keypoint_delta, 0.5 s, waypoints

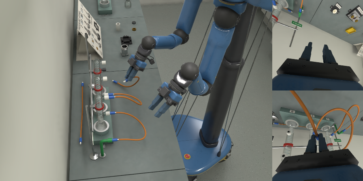R -27 1141 1269, -47 82 -34, 58 -1 -81, 13. L 92 979 880, -61 71 -35, 49 0 -87, 38. Base. Camera 2213, 1 70 72, 100 -1 0

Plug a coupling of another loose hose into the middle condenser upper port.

R471461431489498550457499565 L500500500 B500500500
